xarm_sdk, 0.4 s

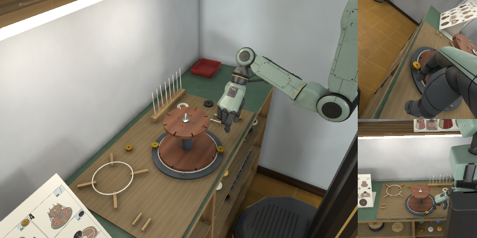R 364 58 81, 0 -1 -100, 8 100 -1, 32, tips 19 21 149, 20 92 150, 8 52 89, -13 48 79. Base. Camera 105 840 779, 42 -65 -63, -86 -51 -5
arm.set_servo_cartesian([363.9, 58.3, 81.0, -179.4, 0.2, 175.2])
arm.set_gripper_position(239)
arm.move_thumb(19.1, 20.8, 148.7)
arm.move_index(19.6, 92.2, 149.9)
arm.move_middle(7.6, 52.4, 89.2)
arm.move_ring(-13.2, 48.1, 79.3)
base.move(0.0, 0.0, 0.0)

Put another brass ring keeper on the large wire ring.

arm.set_servo_cartesian([376.0, 17.3, 75.0, -180.3, -4.3, 159.2])
arm.set_gripper_position(242)
arm.move_thumb(19.2, 20.8, 148.7)
arm.move_index(19.2, 92.4, 149.6)
arm.move_middle(7.6, 52.7, 89.2)
arm.move_ring(-13.2, 48.1, 78.7)
